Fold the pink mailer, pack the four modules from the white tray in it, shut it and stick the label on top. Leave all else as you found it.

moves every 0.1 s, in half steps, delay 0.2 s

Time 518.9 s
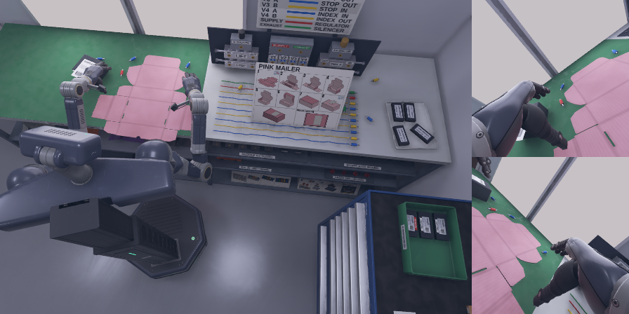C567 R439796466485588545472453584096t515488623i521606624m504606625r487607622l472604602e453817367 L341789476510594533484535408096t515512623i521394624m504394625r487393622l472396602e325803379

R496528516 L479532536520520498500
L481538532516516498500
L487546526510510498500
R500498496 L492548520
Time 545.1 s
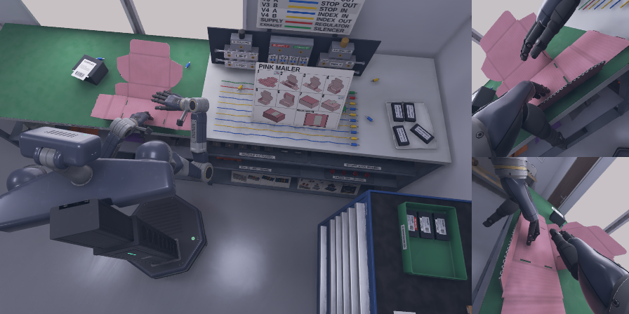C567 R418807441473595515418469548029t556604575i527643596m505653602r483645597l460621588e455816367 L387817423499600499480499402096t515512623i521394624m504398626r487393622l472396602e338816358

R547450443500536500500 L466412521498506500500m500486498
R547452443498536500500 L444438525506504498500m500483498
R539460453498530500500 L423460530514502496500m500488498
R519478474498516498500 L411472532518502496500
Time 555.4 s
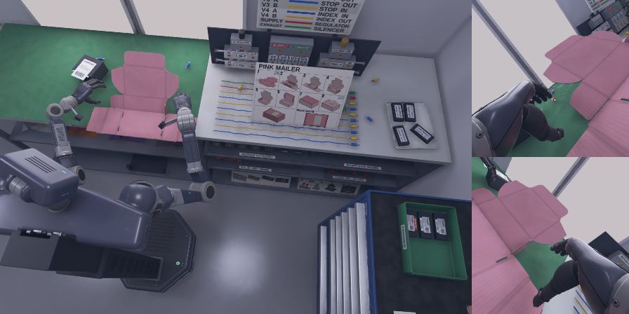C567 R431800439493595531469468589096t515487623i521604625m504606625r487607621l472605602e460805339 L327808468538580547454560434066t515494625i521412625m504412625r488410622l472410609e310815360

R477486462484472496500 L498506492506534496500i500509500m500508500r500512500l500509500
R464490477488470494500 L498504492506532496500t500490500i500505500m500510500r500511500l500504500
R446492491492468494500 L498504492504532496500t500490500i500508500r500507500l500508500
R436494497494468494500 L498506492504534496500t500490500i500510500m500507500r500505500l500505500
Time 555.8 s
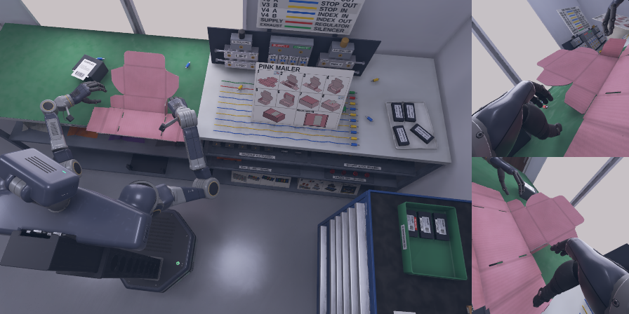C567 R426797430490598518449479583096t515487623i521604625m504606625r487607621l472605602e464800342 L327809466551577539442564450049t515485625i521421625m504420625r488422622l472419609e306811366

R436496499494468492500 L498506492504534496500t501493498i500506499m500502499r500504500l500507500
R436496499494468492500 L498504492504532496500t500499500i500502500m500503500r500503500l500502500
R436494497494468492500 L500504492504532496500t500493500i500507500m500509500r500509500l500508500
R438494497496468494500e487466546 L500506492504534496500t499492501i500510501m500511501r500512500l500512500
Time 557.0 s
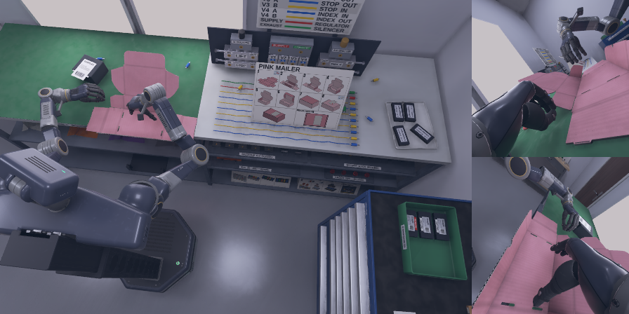C567 R387797430500600500405500530096t515487623i521604625m504606625r487607621l472605602e453782370 L327812462570570513431571486000t516456621i521445624m504443624r488441622l472439609e296792384

R502576498e499536474 Lt500511504i500497501m500496502
R502566498e500528478 Lt500507502i500498501
R500554498e498524482
R500544498e496520486
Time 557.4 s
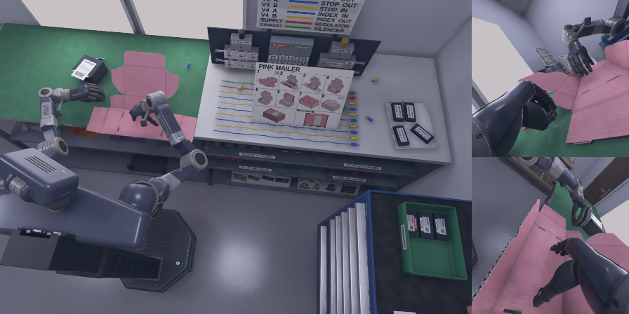C567 R386813430501600500404501529096t515487623i521604625m504606625r487607621l472605602e451789367 L327812462570571513431571486001t515460623i521444624m504443625r488441622l472439609e296792384

R500534498e498514490
R502530496
R502528498m499501502
hold
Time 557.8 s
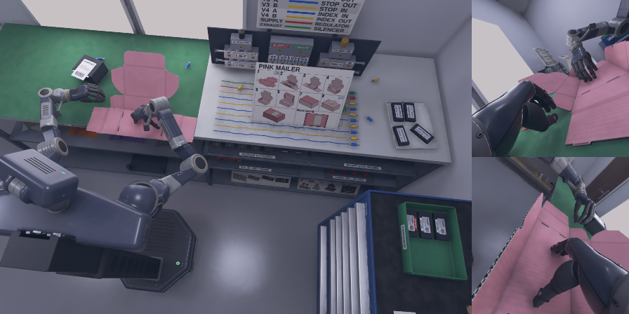C567 R386818430498600502404497529096t515487622i521604625m504606624r487607621l472605602e451793363 L327811462570571513431571486007t515464624i521442625m504441625r488441622l472439609e296791384

Rt500502501m499501503
Ri500503499
Rt500503501i500502499
hold
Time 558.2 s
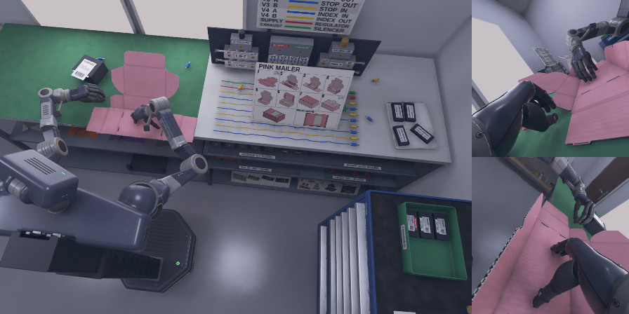C567 R386818430498600502404497529096t515486622i521604625m505606624r487607621l472605602e451793363 L327812462570571513431571486007t515464624i521442625m504441625r488441622l472439609e296791384

Rm499502502 L500500502
hold
Rt500504501m498502502 L500500502
hold
hold
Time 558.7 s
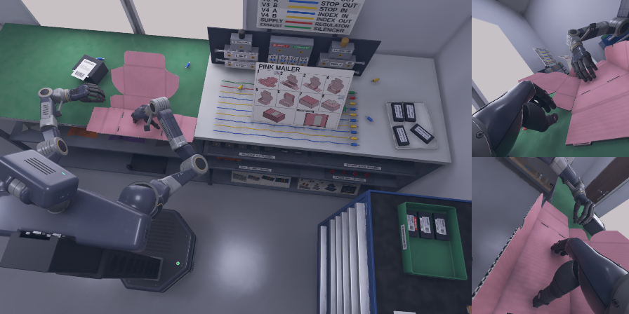C567 R386818430497600502404497529096t515487623i521606624m505606625r487607621l472605602e451793363 L328811462570571513431571486007t515464624i521442625m504441625r488441622l472439609e296791384

hold
Rt500504502
Rm497502502
Rt499505502
Rm497502501 L520514504
L546534505
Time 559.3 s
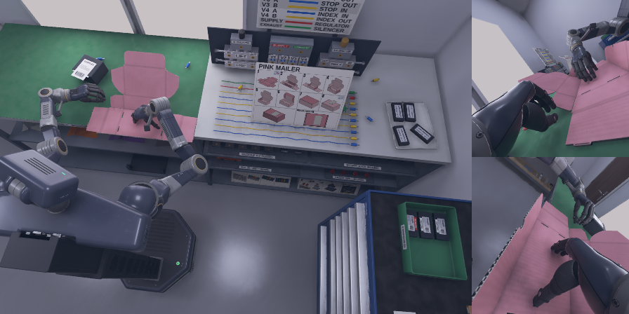C567 R386818430497600503404496529096t515487623i521606624m505606626r487607621l472605602e451793363 L328811462570571513431571486007t515464624i521442625m504441625r488441622l472439609e296791384

L564546507500502500500
L564546509
L548528493i501493502
Rm499504501 L516502476i500498500m500492504
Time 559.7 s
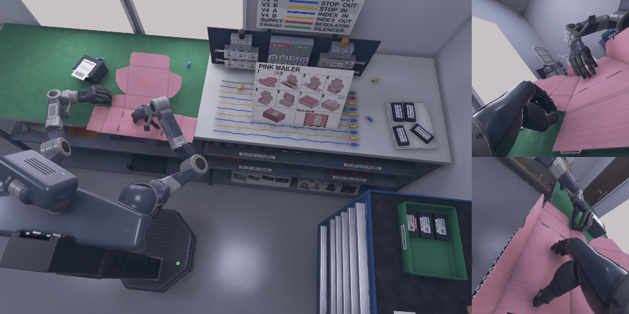C567 R386818430497600503404497529096t515487623i521606624m503605625r487607621l472605602e451793363 L336817464570570514431571487000t515462623i521445625m504448621r488441622l472439609e299792384

Rt499506502m500505501 L503484464t505508503m500499501
Rm500505501 L503472458t509507503
Rt498506502m500505501 L511466454t510503502i500501500
Rt498506502 L519466456t506499500
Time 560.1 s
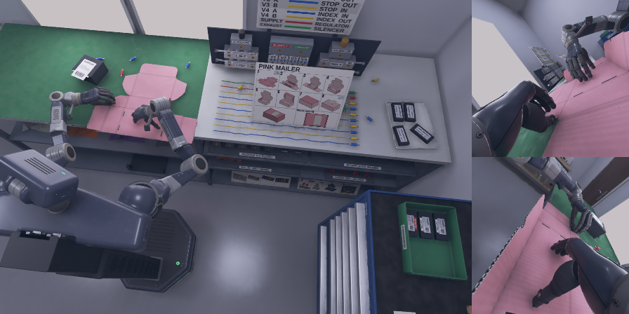C567 R386818430497600502405496530096t516487623i521606624m503605625r487607621l472605602e452793363 L339815459569571514430571487011t509467624i521441625m504441626r488441622l472439609e302798380

Rm501504501 L527472459t500497499
Rt498505501 L535480465t498497499
L543490473
Rt497505501 L550500479
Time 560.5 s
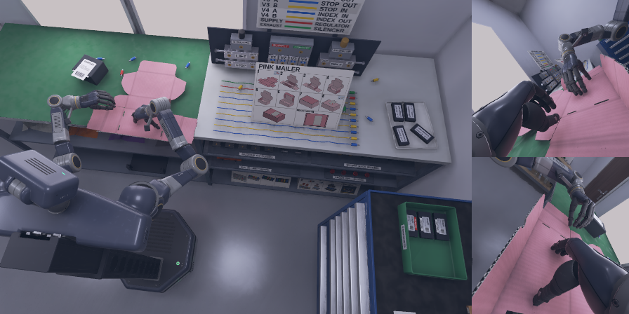C567 R387818430497600503405497530096t516488623i521606624m503607625r487607621l472605602e452793363 L344809449569571513430571487009t517466625i521442625m504442626r488441622l472439609e306806372

L554508489
Rm501503500 L554512499t499500500
L550518511
Rm502503500 L544526517
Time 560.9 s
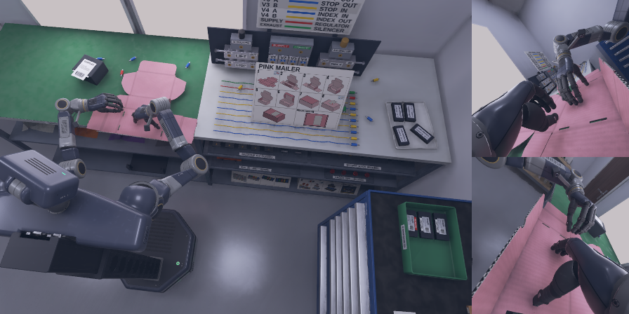C567 R387818430498600502405497530096t516488623i521606624m503607625r487607621l472605602e452793363 L355809446569571513431571487008t516465624i521442625m504442626r488441622l472439609e311811367

Rt497505501m502503501 L530520515
Rt496506501
L486480486
L461452463
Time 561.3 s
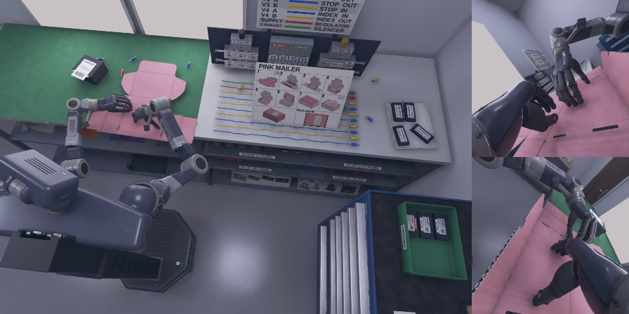C567 R386818430498600502405497530096t516487623i521606624m504607625r487607621l472605602e451793363 L363813448570571513431571487008t515465624i521442625m504442626r488441622l472439609e314810368

Rt496507502m502503502 L441440459
Rt496508502 L431442469
Rt496508502 L424444479
L418446484t500502500i500498500m500498500r500498500l500498500
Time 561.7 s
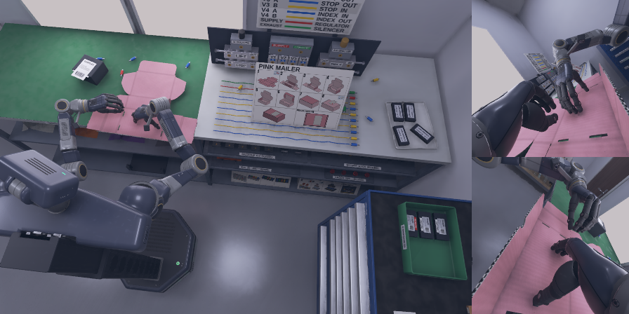C567 R387818430498600502405497531096t516488623i521606624m504607625r487607621l472605602e452793363 L354803441569571514431571487008t515465624i521442625m504442626r488441622l472439609e312812365

Rt495508501 L433468465496496508500t500509500i500490500m500491500r500491500l500492500
L457500437492488518500t500503500i500495500m500497500r500497500l500497500
L472520421490482524500t500508500i500492500m500492500r500492500l500492500
Rt495508501m501502501 L476524416488482524500i500495500m500495500l500496500
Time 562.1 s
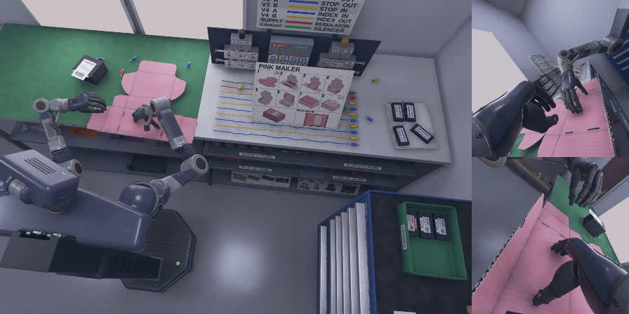C567 R387818430498600502405497531096t516488623i521606624m504607625r487607621l472605602e452793363 L339794435566574514428568484017t515469624i521437625m504437626r488437622l472435609e307811366

Rt495506501 L474524418488482524500t500510500i500491500m500490500r500490500l501490500
Rt495504500 L474526418488482524500t500506500r500496500l500495500
Rt495504500 L474526418488482524500t500507500i500494500m500493500r500493500l500493500
L474524418488482524500t500502500r500496500l500499500
